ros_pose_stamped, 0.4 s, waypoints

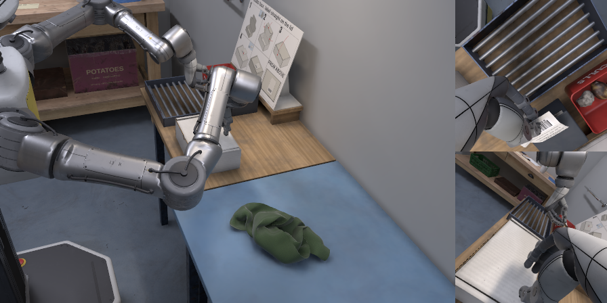R 661 -90 145, 0 1 -100, 3 100 1, 30, tips 15 28 134, 25 73 135, 7 74 135, -11 74 132. L 742 223 138, 90 0 -43, 43 1 90, 0, tips 17 -44 134, 25 -55 135, 6 -57 135, -11 -51 131. Base. Camera 211 -1155 924, 32 73 -60, 93 -37 4
right_pose: {position: {x: 0.6606, y: -0.0896, z: 0.1449}, orientation: {x: -0.015, y: -1.000, z: -0.007, w: 0.001}}
right_gripper: {position: 0.0297}
right_thumb: {thumb_x: 0.0148, thumb_y: 0.0277, thumb_z: 0.1339}
right_index: {index_x: 0.0252, index_y: 0.0733, index_z: 0.1351}
right_middle: {middle_x: 0.0067, middle_y: 0.0739, middle_z: 0.1354}
right_ring: {ring_x: -0.0110, ring_y: 0.0739, ring_z: 0.1315}
left_pose: {position: {x: 0.7419, y: 0.2235, z: 0.1375}, orientation: {x: 0.596, y: 0.598, z: 0.377, w: 0.381}}
left_gripper: {position: 0.0000}
left_thumb: {thumb_x: 0.0175, thumb_y: -0.0439, thumb_z: 0.1338}
left_index: {index_x: 0.0251, index_y: -0.0551, index_z: 0.1352}
left_middle: {middle_x: 0.0059, middle_y: -0.0573, middle_z: 0.1348}
left_ring: {ring_x: -0.0110, ring_y: -0.0514, ring_z: 0.1312}
base: {forward: 0.0000, left: 0.0000, turn_left: 0.000}

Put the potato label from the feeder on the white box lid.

right_pose: {position: {x: 0.6598, y: -0.0895, z: 0.1455}, orientation: {x: -0.015, y: -1.000, z: -0.007, w: 0.001}}
right_gripper: {position: 0.0299}
right_thumb: {thumb_x: 0.0146, thumb_y: 0.0274, thumb_z: 0.1339}
right_index: {index_x: 0.0254, index_y: 0.0737, index_z: 0.1353}
right_middle: {middle_x: 0.0068, middle_y: 0.0740, middle_z: 0.1354}
right_ring: {ring_x: -0.0110, ring_y: 0.0738, ring_z: 0.1315}
left_pose: {position: {x: 0.6969, y: 0.1684, z: 0.1733}, orientation: {x: 0.597, y: 0.596, z: 0.376, w: 0.382}}
left_thumb: {thumb_x: 0.0181, thumb_y: -0.0554, thumb_z: 0.1293}
left_index: {index_x: 0.0230, index_y: -0.0480, index_z: 0.1328}
left_middle: {middle_x: 0.0063, middle_y: -0.0541, middle_z: 0.1334}
left_ring: {ring_x: -0.0110, ring_y: -0.0513, ring_z: 0.1312}
base: {forward: 0.0000, left: -0.0001, turn_left: 0.000}
